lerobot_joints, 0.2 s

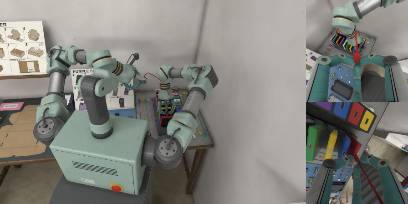R joints 110 21 -125 87 -91 96 12, 491 -165 191, -24 -16 -96, -94 -19 27, 20, tips 0 -18 147, 15 9 146, -16 9 146. L joints 108 24 -65 132 -128 99 -24, 393 -40 449, 48 -53 -70, -40 -84 36, 12, tips 0 16 133, 14 -8 133, -9 -5 130. Torso joints 422. Base. Camera -360 -235 1002, 74 13 -66, 19 -98 2
{"right_j1.pos": 109.8, "right_j2.pos": 20.9, "right_j3.pos": -125.0, "right_j4.pos": 87.4, "right_j5.pos": -91.0, "right_j6.pos": 96.2, "right_j7.pos": 12.4, "right_grip.pos": 14, "right_thumb_x.pos": 0.0, "right_thumb_y.pos": -17.9, "right_thumb_z.pos": 146.8, "right_index_x.pos": 15.5, "right_index_y.pos": 8.9, "right_index_z.pos": 146.4, "right_middle_x.pos": -15.6, "right_middle_y.pos": 8.9, "right_middle_z.pos": 146.1, "left_j1.pos": 108.3, "left_j2.pos": 23.9, "left_j3.pos": -65.3, "left_j4.pos": 131.9, "left_j5.pos": -128.1, "left_j6.pos": 98.9, "left_j7.pos": -23.9, "left_grip.pos": 9, "left_thumb_x.pos": 0.0, "left_thumb_y.pos": 16.2, "left_thumb_z.pos": 133.1, "left_index_x.pos": 13.8, "left_index_y.pos": -8.5, "left_index_z.pos": 132.6, "left_middle_x.pos": -9.0, "left_middle_y.pos": -4.9, "left_middle_z.pos": 130.1, "t1.pos": 422.0, "forward.pos": 0.0, "left.pos": 0.0, "turn_left.pos": 0.0}

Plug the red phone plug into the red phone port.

{"right_j1.pos": 111.5, "right_j2.pos": 20.7, "right_j3.pos": -124.9, "right_j4.pos": 86.6, "right_j5.pos": -90.3, "right_j6.pos": 98.0, "right_j7.pos": 10.6, "right_grip.pos": 17, "right_thumb_x.pos": 0.0, "right_thumb_y.pos": -20.9, "right_thumb_z.pos": 146.8, "right_index_x.pos": 18.4, "right_index_y.pos": 10.9, "right_index_z.pos": 147.4, "right_middle_x.pos": -18.6, "right_middle_y.pos": 10.9, "right_middle_z.pos": 147.1, "left_j1.pos": 108.2, "left_j2.pos": 23.9, "left_j3.pos": -65.3, "left_j4.pos": 131.8, "left_j5.pos": -128.1, "left_j6.pos": 98.9, "left_j7.pos": -23.9, "left_grip.pos": 0, "left_thumb_x.pos": 0.0, "left_thumb_y.pos": 12.7, "left_thumb_z.pos": 131.1, "left_index_x.pos": 11.0, "left_index_y.pos": -3.7, "left_index_z.pos": 129.5, "left_middle_x.pos": -9.3, "left_middle_y.pos": -5.0, "left_middle_z.pos": 130.3, "t1.pos": 422.1, "forward.pos": -0.1, "left.pos": 0.1, "turn_left.pos": 0.0}
